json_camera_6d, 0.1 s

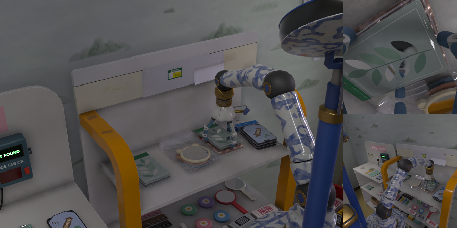R 205 94 1778, 3 88 47, -48 43 -77, 115, tips 0 -69 147, 52 30 148, -58 34 147. Base. Camera 950, -2 -88 -47
{"arm": {"position": [0.205, 0.094, 1.778], "rotation": [0.878, 0.206, -0.431, -0.477, 0.428, -0.768], "gripper": 0.115, "thumb": [0.000, -0.069, 0.147], "index": [0.052, 0.030, 0.148], "middle": [-0.058, 0.034, 0.147]}, "base": [0.000, 0.000, 0.000]}

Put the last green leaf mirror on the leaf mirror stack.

{"arm": {"position": [0.206, 0.081, 1.771], "rotation": [0.878, 0.207, -0.431, -0.477, 0.428, -0.768], "gripper": 0.100, "thumb": [0.000, -0.057, 0.148], "index": [0.042, 0.023, 0.148], "middle": [-0.043, 0.022, 0.148]}, "base": [0.000, 0.000, 0.000]}
